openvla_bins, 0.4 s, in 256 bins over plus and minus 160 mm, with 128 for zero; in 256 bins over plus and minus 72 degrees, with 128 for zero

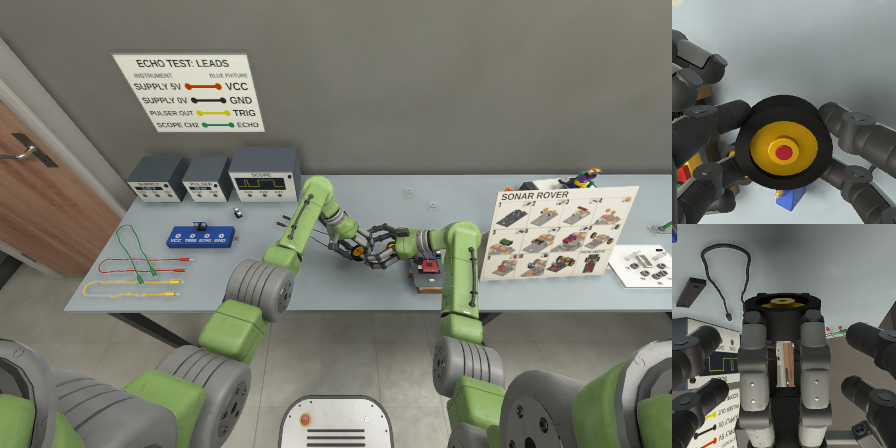R 103 70 793, -82 14 55, -29 72 -63, 74, tips 19 -45 147, 18 45 147, -18 45 147, -18 -45 147. L 73 88 828, 49 68 55, -82 14 55, 37, tips 19 27 146, 18 -27 146, -18 -28 146, -18 28 146. Base. Head 0 52. Camera 1599, 0 -62 -79

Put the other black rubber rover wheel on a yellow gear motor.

107 131 142 128 128 128 149 128 128 128 128 128 128 128 128 128 128 128 128 128 128 128 128 128 128 46 128 128 128 128 128 128 128 128 128 128 128 128 128 128 128 128 128
